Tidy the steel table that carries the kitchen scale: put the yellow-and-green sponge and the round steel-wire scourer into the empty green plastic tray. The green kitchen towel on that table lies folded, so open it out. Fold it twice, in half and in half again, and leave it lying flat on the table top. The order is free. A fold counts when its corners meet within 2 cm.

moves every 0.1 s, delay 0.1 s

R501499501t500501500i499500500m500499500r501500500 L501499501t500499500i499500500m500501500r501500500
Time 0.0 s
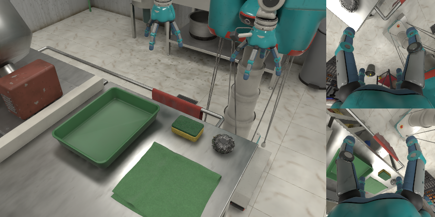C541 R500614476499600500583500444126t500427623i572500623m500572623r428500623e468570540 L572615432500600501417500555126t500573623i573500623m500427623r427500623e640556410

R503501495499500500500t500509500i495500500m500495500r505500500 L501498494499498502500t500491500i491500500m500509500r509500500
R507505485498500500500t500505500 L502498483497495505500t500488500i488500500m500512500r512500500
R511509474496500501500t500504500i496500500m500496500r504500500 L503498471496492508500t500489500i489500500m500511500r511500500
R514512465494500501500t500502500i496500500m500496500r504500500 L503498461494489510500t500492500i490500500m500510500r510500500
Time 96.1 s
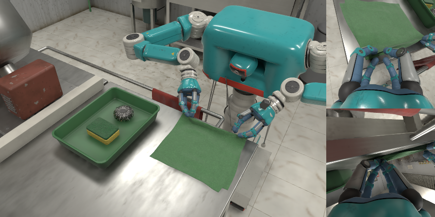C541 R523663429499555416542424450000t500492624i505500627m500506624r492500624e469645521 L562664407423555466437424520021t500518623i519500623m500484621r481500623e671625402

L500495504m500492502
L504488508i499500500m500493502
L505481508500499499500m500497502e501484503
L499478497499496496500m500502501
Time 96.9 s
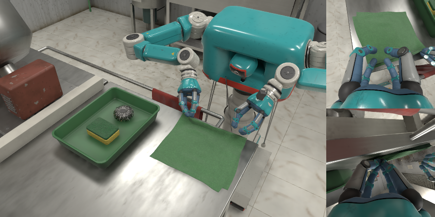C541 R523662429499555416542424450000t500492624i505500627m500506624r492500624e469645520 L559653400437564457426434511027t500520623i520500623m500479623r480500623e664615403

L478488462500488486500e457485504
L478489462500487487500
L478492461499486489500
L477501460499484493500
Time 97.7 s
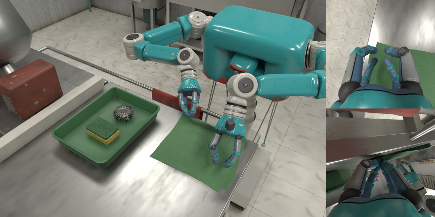C541 R523663429499555416542424450000t500492624i505500627m500506624r492500624e469645521 L539653366478577440415455473026t500520623i520500623m500480623r480500623e625613408

L484515473499488500500
L490516482499493500500
L495516490499497501500
R501498501 L499509495
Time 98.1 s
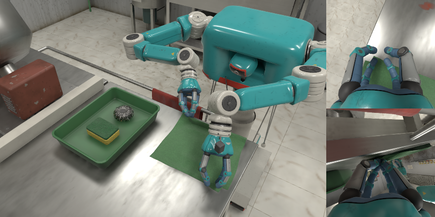C541 R523663429499555416542424450000t500492624i505500627m500506624r492500624e469645521 L533661356487577437420455461026t500520623i520500623m500480623r480500623e608620416

hold
L500498501
hold
hold
L500502501
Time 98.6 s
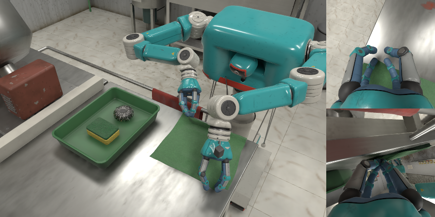C541 R523662429499555416542424450000t500492624i505500627m500506624r492500624e469645521 L533662355487576437420454461026t500520623i520500623m500480623r480500623e607622416

L501506501
L501508502
L501507501
L501503501
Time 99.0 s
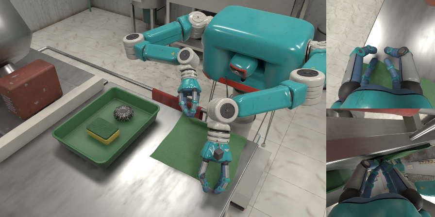C541 R523663429499555416542424450000t500492624i505500627m500506624r492500624e469645521 L533665355487576437420454461025t500520623i520500623m500481623r480500623e607623416

hold
Lm500497501r499500501
hold
Lm500496501
L504501500500499500500m500495501
L508501500500498500500r497500501
L510501500500497499500m500494502
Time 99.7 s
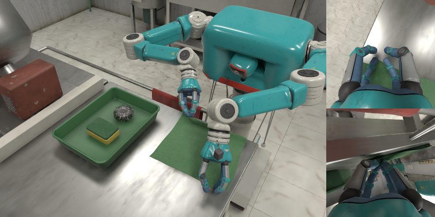C541 R523663429499555416542424450000t500492624i505500627m500506624r492500624e469645521 L533666356487576437420454461024t500520623i520500623m500483622r482500622e608624415

L510501501500497499500
L509501501500498500500m500494503r497500502
L509502500500498500500m500494503r496500502
L507502500m500494503
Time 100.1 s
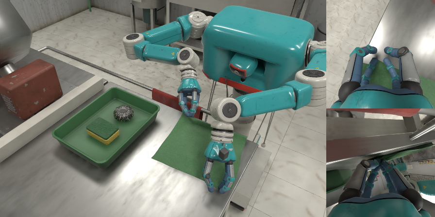C541 R523663430499555416542424450000t500492624i505500627m500506624r492500624e469645521 L537665356489576436422454458024t500520623i520500623m500482622r481500623e611623413

Lm500493502
Lm500493502
hold
Ri479500488 L502501500r496500501
R501498500t500506496i487500492m500489493r511500493 L503492500501501500500m500492502
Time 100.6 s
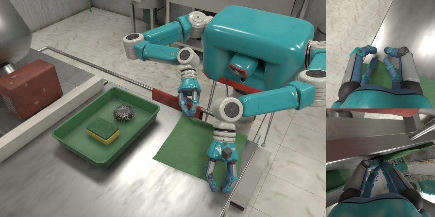C541 R523662430499555416542424450000t500492624i505500627m500506624r492500624e469645521 L538665356490576436422454458025t500520623i520500623m500481623r481500623e613622413

R502497500t500496498i504500497m500503497r498500497 L504483500501504500500
R503496500t500489499i515500498m500513499r489500499 L507482501500510500500m500496501r499500500
R503496501t500488500i515500497m500515500r488500500 L510488502500516499500m500503499r502500499
R503496500i512500498m500512501r489500501 L512495501501518499500m500505499
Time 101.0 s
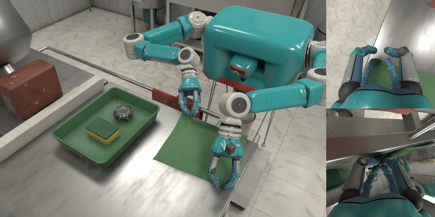C541 R524662429499555416542424450012t500486622i511500624m500511622r488500622e470644520 L540660356484577438418454465032t500520623i520500623m500475624r478500624e617619411

R502496500t500496500i506500499r494500500 L511497501501519500500m500505499
R502496500m500502500r498500500 L511497501500519500500
R503495501 L512497500500519500500r501500500
R506488506500499501500t500501500 L511498500501518499500
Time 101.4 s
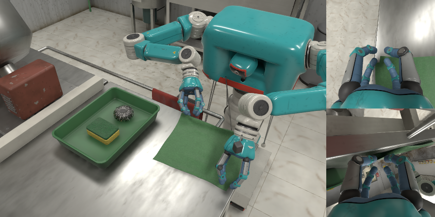C541 R525661429499555416542424450027t500480623i519500623m500520623r480500623e470644519 L545659356468577445411455489027t500520623i520500623m500480623r480500623e630618405

R510482511500498503500 L511498501501518499500
R511483507499494507500 L511498501501519500500
R510487500499490510500 L512500500501518500500
R509492494500488513500 L509506500500514500500
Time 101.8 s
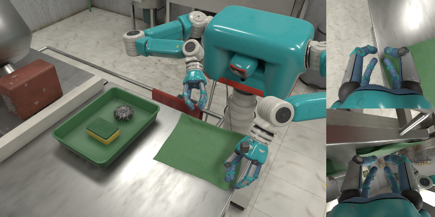C541 R529655432500554416550427453026t500481623i520500623m500520623r480500623e470640518 L549659356455578457411456513026t500520623i520500623m500480623r480500623e641620402

R508495492499487514500 L505512501500510499500
R508496491499487514500e503487495 L503509501
R507497491499488513500 L501501500500501500500
R507496490499487514500
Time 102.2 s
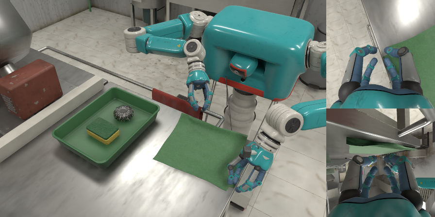C541 R532653428505554416572439465026t500481623i520500623m500520623r480500623e471635516 L551663357451579463413456524026t500520623i520500623m500480623r480500623e645623401

R507498490499487514500
R507497490499487514500
R508497491499487514500
R508496491499487514500
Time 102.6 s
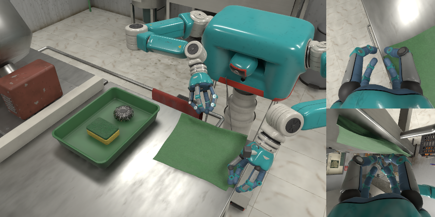C541 R535652423510555417588456481026t500481623i520500623m500520623r480500623e473630513 L551663356450579463413456524026t500520623i520500623m500480623r480500623e645623401

R507497490499488513500
R506497490499488513500
R507497491499487514500
R508496491499487514500
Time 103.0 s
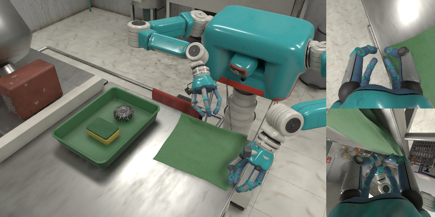C541 R538652419514556418597475499026t500481623i520500623m500520623r480500623e476625510 L551663357451579463413456524026t500520623i520500623m500480623r480500623e645623401

R507496490499487514500
R507497490499488514500
R508497490499488514500
R508497491499487514500
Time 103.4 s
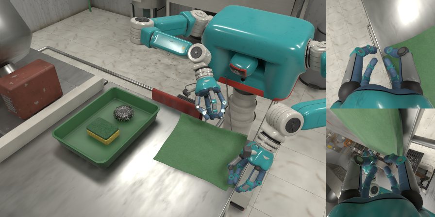C541 R541651414517559421598495518026t500481623i520500623m500520623r480500623e479621507 L551663357451579463413456524026t500520623i520500623m500480623r480500623e645623401

R507496490499487514500
R507497490499487513500
R507497490499487514500
R507496491499488514500
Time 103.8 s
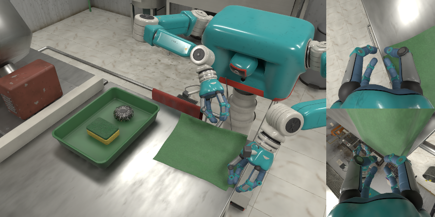C541 R544650410520562424592515536026t500481623i520500623m500520623r480500623e483616503 L551663357451579463413456524026t500520623i520500623m500480623r480500623e645623401

R507496491499488514500
R507497490499487514500
R507497490499487514500
R508497489499487514500
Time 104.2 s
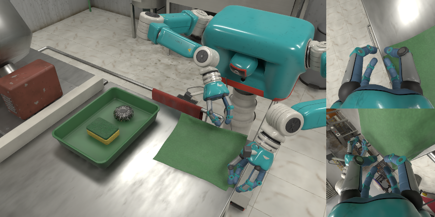C541 R547650405521565427579533552026t500481623i520500623m500520623r480500623e488613500 L551663357451579463413456524026t500520623i520500623m500480623r480500623e645623401

R509499488499487513500
R510502486499487513500
R511506485499488512500
R513512482499490508500
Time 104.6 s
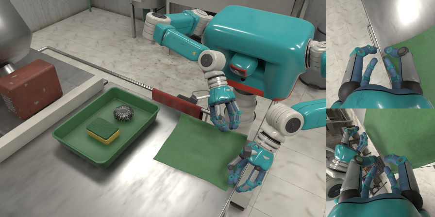C541 R551650400521569430559548565026t500481623i520500623m500520623r480500623e494611495 L551663357451579463413456524026t500520623i520500623m500480623r480500623e645623401

R513517480499492504500
R512518481499494501500 L500499501
R510515485500496500500
R506509492500498500500
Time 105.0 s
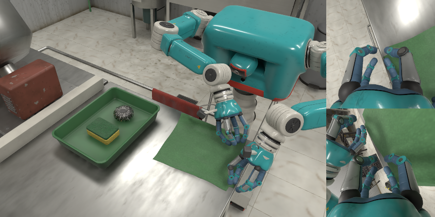C541 R556658391525569433549551571026t500481623i520500623m500520623r480500623e501617488 L551663357451579463413456524026t500520623i520500623m500480623r480500623e645623401

hold
hold
hold
R501503501 L501502500
R501507501e500501500 L501505500
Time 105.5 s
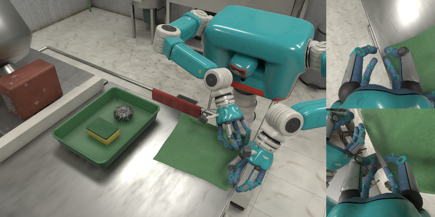C541 R557660390526569433548551571026t500481623i520500623m500520623r480500623e503620486 L551663357450579463413456524026t500520623i520500623m500480623r480500623e645623401

R501509501 L501507501
R500507500 L501506501
R500504501 L501504500
Lr497500501
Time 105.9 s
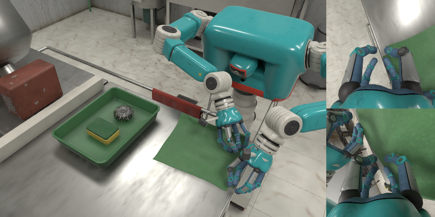C541 R557663390526569433548551571025t500481623i519500623m500519623r480500623e504621486 L551666357450578463413456524026t500520623i520500623m500480623r483500622e646624401

Lr495500502
Rm500502501 Lr494500503
Ri502500501 Lr493500503
L501503500r492500503
Rm500503501 L501504500r491500504
Ri503500501 Lr490500504
Lr489500504
L501504499r488500505
Rm500504501 Lr487500505
Ri503500501m500504502 Lr486500505
R502501503500498500500 Lr485500505
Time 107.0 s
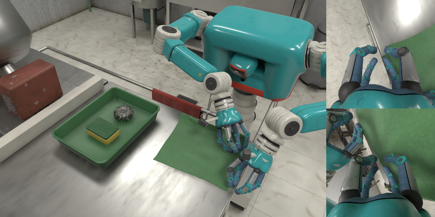C541 R557663390526569432548551571025t500481623i519500623m500519623r480500623e503621486 L551666357450578463413456524026t500520623i520500623m500480623r485500621e646624401

R504501505500497500500i504500501m500504502 Lr484500505
R505501507501497500500
R506501507501497500500 Lr483500505
R505501507501497500500m500505501 Lr482500506
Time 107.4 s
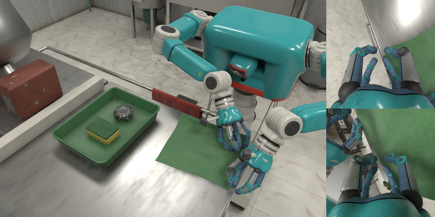C541 R558663392528569434545551573025t500481623i520500623m500519623r480500623e503621487 L551666357450578463413456524026t500520623i520500623m500480623r484500622e646624401

R505501507500497500500
Ri503500501 Lr481500506
hold
L500506500r481500505
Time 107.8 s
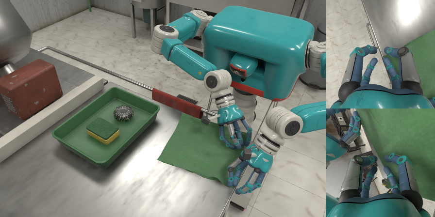C541 R560663394530569434543552574025t500481623i520500623m500520623r480500623e501621487 L551666357450578463414456524026t500520623i520500623m500480623r483500622e646624401

Lr480500505
Ri502500501 L500504500t500504500i504500500m500496500r475500504
L502495500501500499500t500513500i513500500m500488500r465500502e500493501
Rm500505502 L504485501503499499500t500513500i514500500m500487500r462500500
R498502497501502500500i502500502 L508481503508497499500r466500498
R495502493501504500500 L510482506513495499500
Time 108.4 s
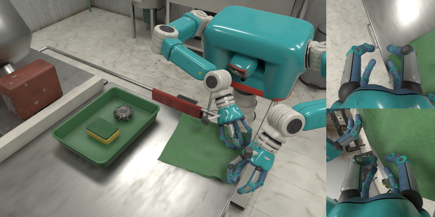C541 R560663394530569434543552574026t500481623i520500623m500520623r480500623e501621487 L552663357451579464413456522044t500530623i528500623m500472623r461500625e646622401

R494502491500505500500m500504502 L511485508515493499500r508500500
R492502491500505500500i502500501 L510489509515493499500r520500500
R492503491501505500500 L511490509516493499500r521500500
R492503490501505500500 L511490509516494499500
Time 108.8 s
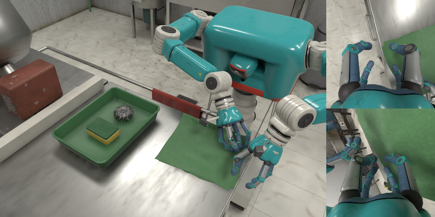C541 R557663390527569433548551571026t500481623i519500624m500520623r480500623e503621486 L556657360455586477411454505053t500533623i534500623m500467623r453500624e646619402

R493503490500505500500i503500500m500504501 L510491509516494499500r506500500
R493503491500504500500 L510492509516493499500r503500500
L510492509516493499500
R498502498500501501500i504500501 L511492508516493499500
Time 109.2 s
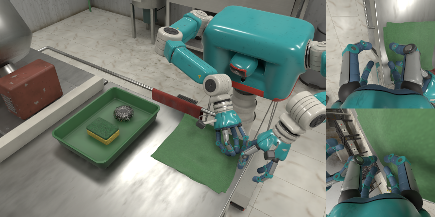C541 R554663386523569431552551568025t500481623i519500623m500519623r480500623e505622485 L560654364457590494411457485053t500533623i534500623m500467623r465500623e646618402

L511492508516493499500
L510492508515494499500
L509493507513495499500
Rm500505502 L507495506510496500500
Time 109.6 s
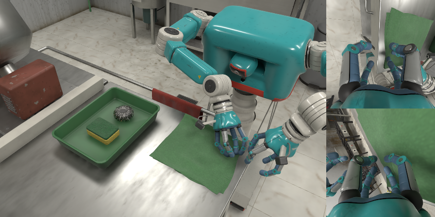C541 R554663386522569431553551568025t500481623i519500623m500519623r480500623e506622485 L565651368458590511413464467053t500533623i534500623m500467623r466500623e646618402

L504497503506497500500
Ri504500501
hold
hold
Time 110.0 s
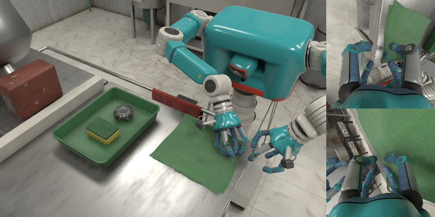C541 R554663386522569431553551568025t500481623i520500623m500519623r480500623e506622485 L567649369458589518414467460053t500533623i534500623m500467623r466500623e646618402

R499490502501501500500t500495500i508500501m500510501r496500500
R498479505501502499500t500487500i519500500m500520500r487500500
R496475508503506496500t500486500i516500500r487500500e496483505 Le500501500
R494480510505511493500i508500499m500508499e497483505
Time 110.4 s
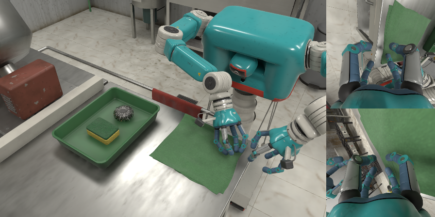C541 R553659386521570431554550568038t500476623i527500624m500528624r476500623e505620486 L567650369458589518414468460053t500533623i534500623m500467623r466500623e646618402

R493487510506514491500t500496500i501500500m500500499
R493494509507515491500m500497500
R493496509507515491500
R495497509507514491500i499500500
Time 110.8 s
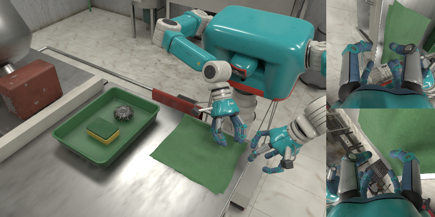C541 R550654390517573434571537559055t500466623i535500623m500535623r467500623e504614488 L567650369458589518414468460053t500533623i534500623m500467623r466500623e646618402

R494498509507514491500
R493498509507515491500
R494498509506515491500
R495498509506514491500
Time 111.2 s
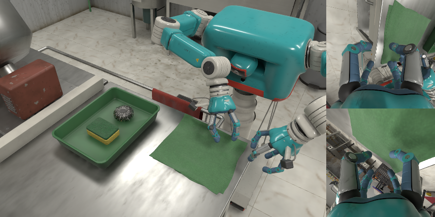C541 R547654394513578438587521545054t500466623i534500623m500534623r467500623e502613489 L567650369458589518414468460053t500533623i534500623m500467623r466500623e646618402

R494498509507514491500
R493497509507514491500
R494497508507514491500e499495502
R494498509507514491500
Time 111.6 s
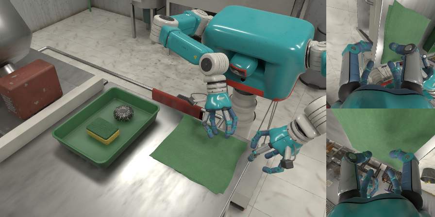C541 R544653398511581443596505526054t500466623i534500623m500534623r467500623e501612490 L567650369458589518414467460053t500533623i534500623m500467623r466500623e646618402

R494498509506514491500
R494498509506514491500
R494498508507515491500
R494498508507515491500
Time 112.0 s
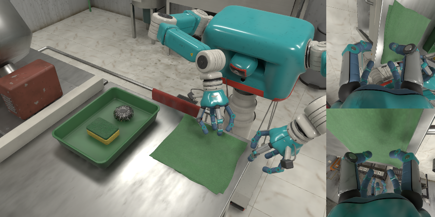C541 R541653401512585449599490505054t500466623i534500623m500534623r467500623e499610492 L567649369458589518414467460053t500533623i534500623m500467623r466500623e646618402

R494497509507514491500
R493497509507514491500
R493498509506514491500
R493498509506514491500
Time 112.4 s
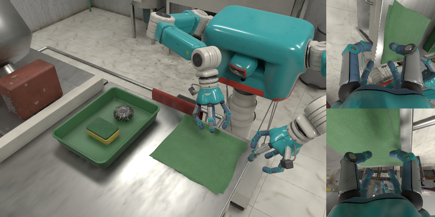C541 R539653405513588455596477482054t500466623i534500623m500534623r467500623e498610493 L567649369458589518414467460053t500533623i534500623m500467623r466500623e646618402

R494498509507514491500e496497504
R494498508507515491500
R493498508507515491500
R493498509507514491500
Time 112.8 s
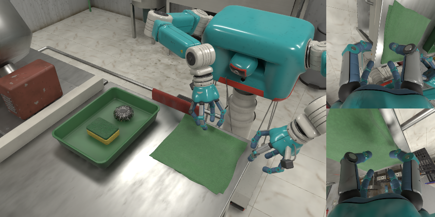C541 R536652408516590461585467460054t500466623i534500623m500534623r467500623e496609494 L567649369458589518414467460053t500533623i534500623m500467623r466500623e646618402

R494498509506514491500
R494498509506514491500
R493498509507514491500
R493498509507514491500 L500498503500501500500
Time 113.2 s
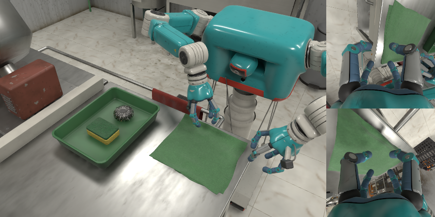C541 R533652412521592465570461440054t500466623i534500623m500534623r467500623e492610497 L567650369458589518414467460053t500533623i534500623m500467623r466500623e646618402

R494498509507514491500 L497500512500503500500
R494498509507514491500 L493501522500504500500
R494498509506515491500e493499506 L489503531499506500500
R493498509506515491500e492498508 L487504537500508500500
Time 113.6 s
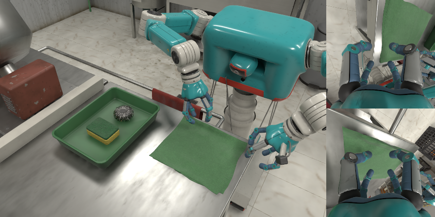C541 R530652416527592470550460423054t500466623i534500623m500534623r467500623e490611499 L565650374459589519413468463053t500533623i534500623m500467623r466500623e647618402

R493498509507514491500 L487504540500508500500
R493499509507514491500 L487504539500508500500
R494502509506514491500 L487509537500507500500
R494506509506513492500 L486513533500506500500
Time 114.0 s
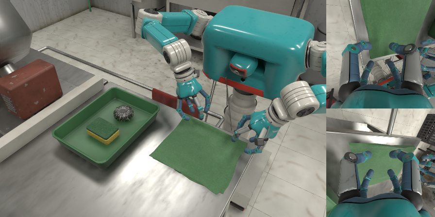C541 R527652419533590473526464411054t500466623i534500623m500534623r467500623e486611502 L559652390461589524409468474053t500533623i534500623m500467623r466500623e647619402

R496513506504509494500 L489517522500504500500
R498518503502505497500 L493518510e495507499
R500512501 L497511503e499502500
L499503502
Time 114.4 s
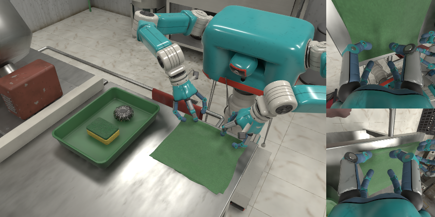C541 R525658422537589473510467406054t500466623i534500623m500534623r467500623e482614505 L555660400463589526408468479053t500533623i534500623m500467623r466500623e645622401

R501498501
hold
hold
hold
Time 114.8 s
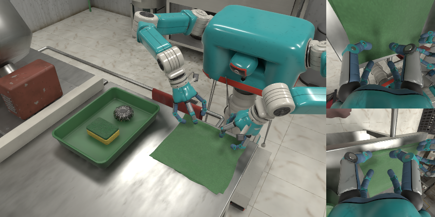C541 R525659422537589473510468406054t500466623i534500623m500534623r467500623e482614505 L554661400463589526408468479053t500533623i534500623m500467623r466500623e645622401

hold
R501498501 L501498501
R501498501
L501498501
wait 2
R498502497500498500500 L500502499500499500500
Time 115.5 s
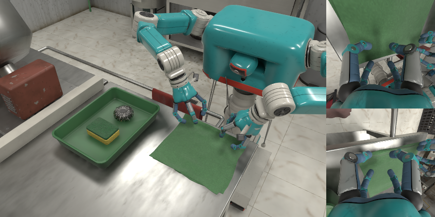C541 R525659422537589473510468406054t500466623i534500623m500534623r467500623e482614505 L554661400463589526408468479053t500533623i534500623m500467623r466500623e645622401

R497507493500497500500 L500506497500498500500
R498510494 L500510498500498500500
R499510499 L500510500
R500506501 L500506501
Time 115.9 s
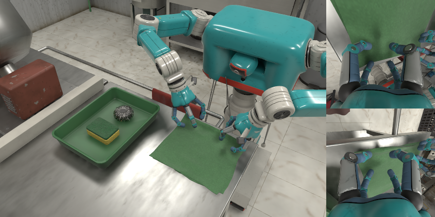C541 R524662420538589474512468406054t500466623i534500623m500534623r467500623e483617503 L554664399462589525408468477053t500533623i534500623m500467623r466500623e645623401

hold
Lm500497501
Li501500501m500496501
Rt500503501i495500500m500495500r503500501 Lt500496500i497500501m500502501r504500500
R500501501r504500501 L501502500t500495500i496500501m500503501r505500500
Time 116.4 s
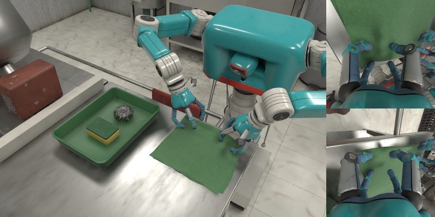C541 R524663420538589474512468406053t500468623i534500623m500534623r467500623e483617503 L554664399462589525408467477050t500533623i533500623m500469622r466500623e645623401

R499501501t500504501i495500500m500495500r504500501 L502502500t500495500i496500501m500503501r505500500
R498501502t500504500i495500500m500494500r505500500 L502502500t500495500i496500500m500503501r505500500
Rt500505500i495500500m500495500r505500500 L502502500t500495500i496500500m500503501r505500500
R499501502t500505500i495500500m500494500r505500500 L502502499t500495500i496500500m500504501r505500500
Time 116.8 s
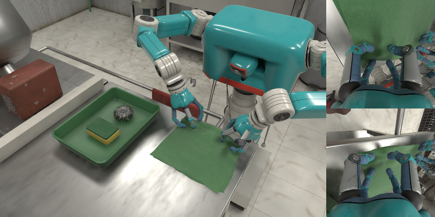C541 R524663420537589474512468406040t500474623i528500623m500527623r473500623e483618503 L555665399462589525408467477038t500527623i527500623m500475623r472500623e645624401

R499501502t500504500i494500500m500494500r505500500 L503501499t500495500i496500501m500504501r505500500
R498500502t500504500i495500500m500494500r505500500 Lt500495500i496500501m500504501r505500500
R498500501t500504501i494500500m500494500r505500501 L502501500t500495500i496500500m500504500r505500500
R499500501t500504501i494500500m500494500r505500501 L502502499t500495500i495500500m500505500r505500500
